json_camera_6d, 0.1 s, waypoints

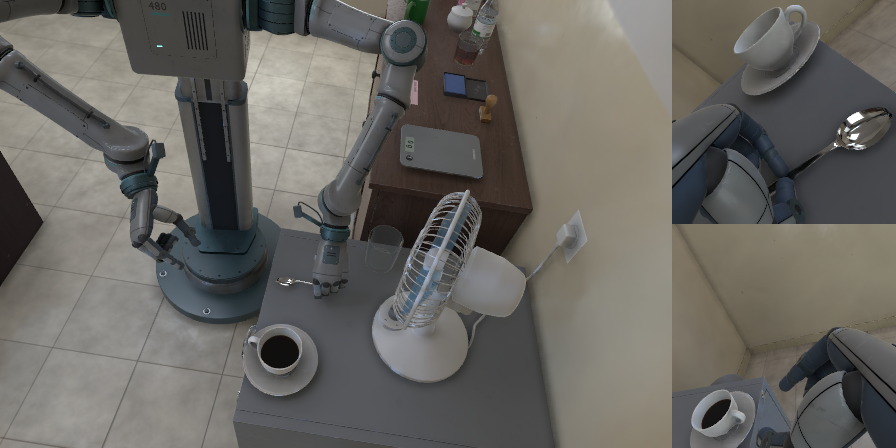R -279 52 860, 72 60 34, -35 74 -57, 20, tips 14 21 122, 15 75 123, 6 36 87, -9 32 78, -18 32 70. L -36 148 1061, -11 64 76, 8 -76 64, 0, tips 18 -37 104, 20 -52 103, 7 -32 74, -8 -29 68, -17 -31 59. Camera 922, 11 -62 -77
{"right": {"position": [-0.279, 0.052, 0.860], "rotation": [0.599, -0.290, -0.747, -0.349, 0.745, -0.569], "gripper": 0.020, "thumb": [0.014, 0.021, 0.122], "index": [0.015, 0.075, 0.123], "middle": [0.006, 0.036, 0.087], "ring": [-0.009, 0.032, 0.078], "little": [-0.018, 0.032, 0.070]}, "left": {"position": [-0.036, 0.148, 1.061], "rotation": [-0.991, -0.127, -0.031, 0.077, -0.762, 0.643], "gripper": 0.000, "thumb": [0.018, -0.037, 0.104], "index": [0.020, -0.052, 0.103], "middle": [0.007, -0.032, 0.074], "ring": [-0.008, -0.029, 0.068], "little": [-0.017, -0.031, 0.059]}}

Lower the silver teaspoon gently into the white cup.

{"right": {"position": [-0.278, 0.052, 0.860], "rotation": [0.598, -0.290, -0.747, -0.349, 0.745, -0.569], "gripper": 0.020, "thumb": [0.015, 0.020, 0.122], "index": [0.015, 0.075, 0.123], "middle": [0.006, 0.036, 0.086], "ring": [-0.009, 0.031, 0.078], "little": [-0.018, 0.033, 0.070]}, "left": {"position": [-0.033, 0.137, 1.047], "rotation": [-0.991, -0.127, -0.031, 0.077, -0.762, 0.643], "gripper": 0.000, "thumb": [0.018, -0.041, 0.102], "index": [0.021, -0.048, 0.100], "middle": [0.006, -0.032, 0.074], "ring": [-0.008, -0.029, 0.067], "little": [-0.016, -0.031, 0.059]}}
